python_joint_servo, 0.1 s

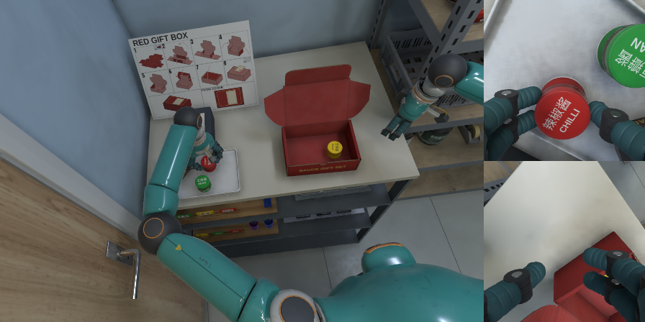R joints 97 56 -59 93 97 -92 -82, 522 -126 144, 8 18 -98, -78 63 5, 32, tips 0 -25 145, 12 24 147, -12 24 147. L joints 79 75 -60 74 92 -90 -42, 543 428 42, 0 -1 -100, -51 86 -1, 39, tips 0 28 145, 12 -27 147, -12 -28 146. Torso joints 461. Base. Camera 42 249 929, 48 7 -87, -8 -99 -12
right.servo_j([1.690, 0.985, -1.036, 1.616, 1.693, -1.599, -1.437])
right.gripper.move(0.032)
right.move_thumb(0.000, -0.025, 0.145)
right.move_index(0.012, 0.024, 0.147)
right.move_middle(-0.012, 0.024, 0.147)
left.servo_j([1.386, 1.302, -1.054, 1.292, 1.599, -1.572, -0.727])
left.gripper.move(0.039)
left.move_thumb(0.000, 0.028, 0.145)
left.move_index(0.012, -0.027, 0.147)
left.move_middle(-0.012, -0.028, 0.146)
torso.move(0.461)
base.move(0.000, 0.000, 0.000)

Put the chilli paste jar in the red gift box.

right.servo_j([1.689, 0.986, -1.035, 1.618, 1.693, -1.599, -1.437])
right.move_thumb(0.000, -0.025, 0.146)
left.servo_j([1.419, 1.309, -1.042, 1.301, 1.606, -1.616, -0.697])
left.gripper.move(0.022)
left.move_thumb(0.000, 0.006, 0.137)
left.move_index(0.012, -0.011, 0.142)
left.move_middle(-0.012, -0.011, 0.141)
